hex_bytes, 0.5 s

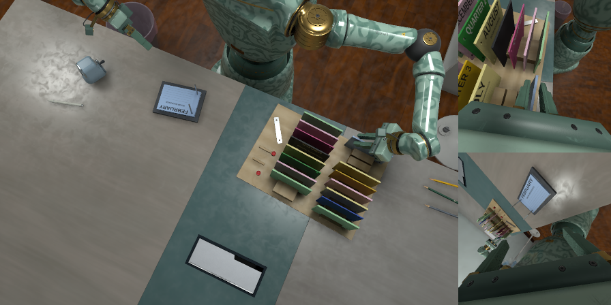R -296 1005 645, 58 77 -26, -46 57 68, 110. L 399 1135 351, -53 79 31, 50 0 87, 19. Base. Camera 1991, -2 96 26, 100 2 0

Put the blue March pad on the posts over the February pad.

80080080080080080000079E7FE86D800800800D3D800800800
